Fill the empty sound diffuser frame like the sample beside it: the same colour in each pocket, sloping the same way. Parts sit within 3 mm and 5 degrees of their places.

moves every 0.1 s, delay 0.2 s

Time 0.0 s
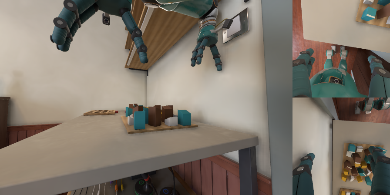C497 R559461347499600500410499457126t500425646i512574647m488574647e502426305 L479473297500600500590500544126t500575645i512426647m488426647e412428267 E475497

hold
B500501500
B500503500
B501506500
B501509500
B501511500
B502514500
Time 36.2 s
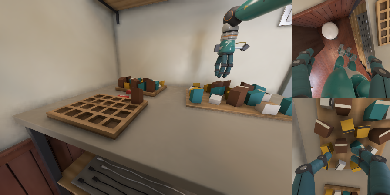C520 R590514377499600500475500403046t500468646i512531647m488531647e608448304 L427475248500600500567500575126t500575645i512426647m488426647e372435200 E474520

hold
R499508500
R499516499500501500500
R499520499
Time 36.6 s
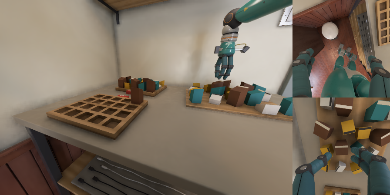C520 R590515377500600500474500403046t500468646i512531647m488531647e608448304 L427475248500600500567500575126t500575645i512426647m488426647e372435200 E474520

R499518500
R500514500
R500509500501500500500
R500505500
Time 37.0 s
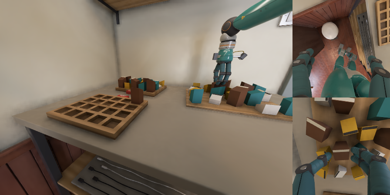C520 R590523376500600500474500404046t500468646i512531647m488531647e608450305 L427475248500600500567500575126t500575645i512426647m488426647e372435200 E474520

hold
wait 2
Rt500506500i500494500m500495500
hold
Rt500506500m500494500
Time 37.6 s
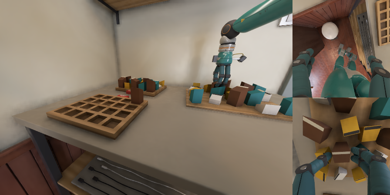C520 R590524376500600500473500404046t500468646i512531647m488531647e608450305 L427475248500600500567500575126t500575645i512426647m488426647e372435200 E474520

Rt500506500i500494500m500494500
Rt500501500i500499500m500498500
Rt500505499i500497499m500497499
Rt500508497i500494498m500494498
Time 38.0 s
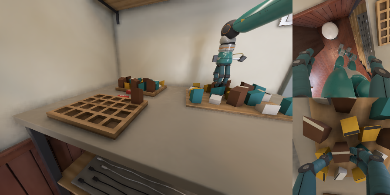C520 R590524376500600500474500404035t500473646i512525647m488526647e608450305 L427475248500600500567500575126t500575645i512426647m488426647e372435200 E474520

Rt500512496i500492497m500492497
R500494500
R500483499i500491498m500492498
R500470500
R500459500
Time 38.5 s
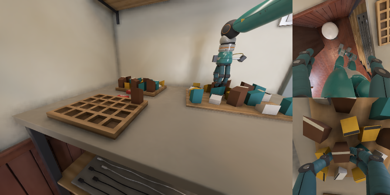C520 R590524376500600500474500404033t500475645i512525646m488525646e608450305 L427475248500600500567500575126t500575645i512426647m488426647e372435200 E474520

R488456498
R467462494499501500500
R448474491
R438485489500501500500e487494510
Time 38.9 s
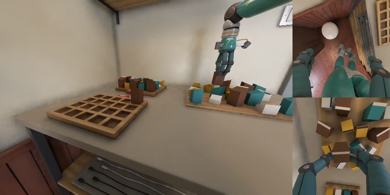C520 R588508376500600501473501404033t500475645i512525647m488525646e609447303 L427475248500600500567500575126t500575645i512426647m488426647e372435200 E474520

R435493488500502500500
R434497488
R435499488499501500500
R435500488500502501500
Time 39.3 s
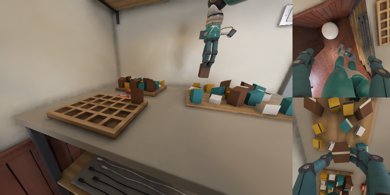C520 R564500371500600501471501404033t500475645i512525647m488525646e604445308 L427475248500600500567500575126t500575645i512426647m488426647e372435200 E474520

R435500488500502501500
R435499488500502501500e464498520
R435499488e460497519
R435499488500502500500e456499518
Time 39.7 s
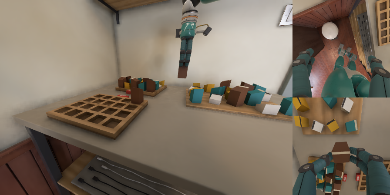C520 R536500366500600501469501405033t500475645i512525647m488525646e592445316 L427475248500600500567500575126t500575645i512426647m488426647e372435200 E474520

R435500488499502500500e452501517
R435499488e449498513
R435500488500501501500
R435501488500502501500
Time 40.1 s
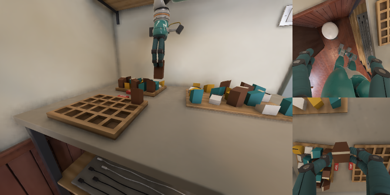C520 R508500361500600500467500406033t500475645i512525647m488525646e573445324 L427475248500600500567500575126t500575645i512426647m488426647e372435200 E474520

R435504488
R436509488500501500500
R448519490501501500500
R468531494
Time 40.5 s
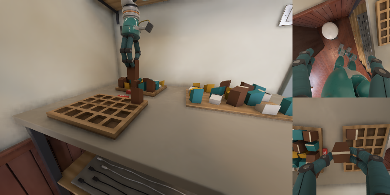C520 R480500355500600499465499406033t500475645i512525647m488525646e549445327 L427475248500600500567500575126t500575645i512426647m488426647e372435200 E474520

R486535498
R496530499
R500521500
R500514500
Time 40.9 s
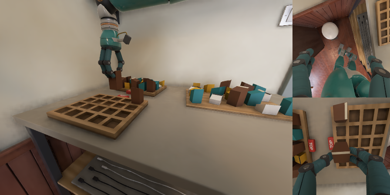C520 R465511352500600500464500407033t500475645i512525647m488525646e534451326 L427475248500600500567500575126t500575645i512426647m488426647e372435200 E474520

R500507500
hold
hold
hold
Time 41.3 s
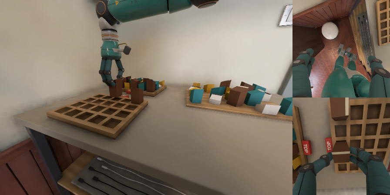C520 R464518352500600500464500407033t500475645i512525647m488525646e534455326 L427475248500600500567500575126t500575645i512426647m488426647e372435200 E474520

R500504500500501500500
R501507499500502500500
R501508499
R500506500
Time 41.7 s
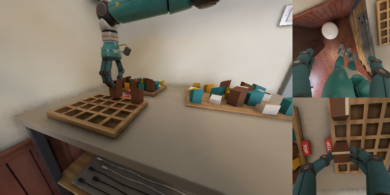C520 R464519352500600500463500407033t500475645i512525647m488525646e535455326 L427475248500600500567500575126t500575645i512426647m488426647e372435200 E474520

R500505500
R500505500
R500507500
R500508500
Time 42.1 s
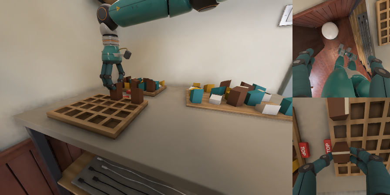C520 R465522352500600500462500407033t500475645i512525647m488525646e535456327 L427475248500600500566500575126t500575645i512426647m488426647e372435200 E474520

R500505500
hold
hold
Rt500508498i500493498m500494499
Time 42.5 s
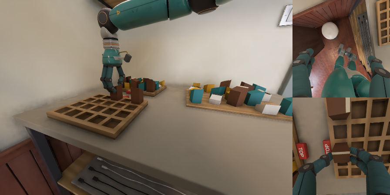C520 R465524352500600500462500407034t500475646i512525647m488526647e535458327 L427475248500600500567500575126t500575645i512426647m488426647e372435200 E474520

Rt500503500i500498500m500498500
Rt500499500i500501500m500501500
Rt500498500i500502500m500502500
Rt500497500i500503500m500503500
Rt500496500i500504500m500504500
Rt500496500i500504500
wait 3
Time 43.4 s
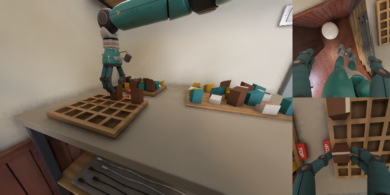C520 R465524352500600500462500407043t500470646i512530647m488530647e535458327 L427475248500600500567500575126t500575645i512426647m488426647e372435200 E474520

R500498500
R500490500
R501479500
R510471502500503500500
R522469504500507500500
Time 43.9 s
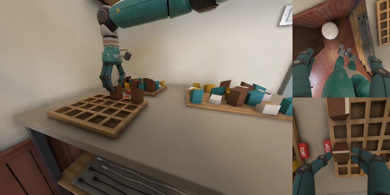C520 R465521352500600500462500407045t500468646i512531647m488531647e535457327 L427475248500600500567500575126t500575645i512426647m488426647e372435200 E474520

R539476507500511500500
R554485509499515500500
R561493511499518500500
R562497511500520500500e555491495
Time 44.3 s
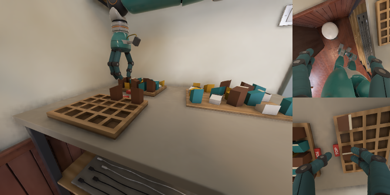C520 R477510354500600501451500413045t500468646i512531647m488531647e544451327 L427475248500600500567500575126t500575645i512426647m488426647e372435200 E474520

R562500511500520500500
R562501511499520500500
R562501511499521500500
R562501511500521499500
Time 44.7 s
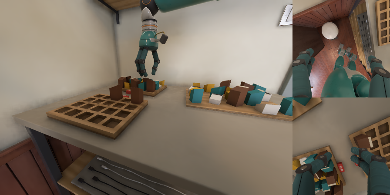C520 R503509359499600500428500430045t500468646i512531647m488531647e568447326 L427475248500600500567500575126t500575645i512426647m488426647e372435200 E474520

R561501511500521499500
R561502511500521500500
R562504511500520500500
R561506510500518499500e529497481
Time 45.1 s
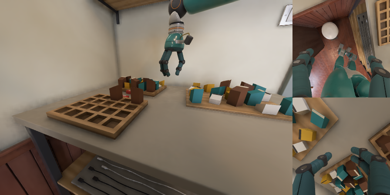C520 R530510364500600500410500456045t500468646i512531647m488531647e587447319 L427475248500600500567500575126t500575645i512426647m488426647e372435200 E474520

R553510509500515499500
R542513508500512500500
R527517505500508500500
R514515503500504500500
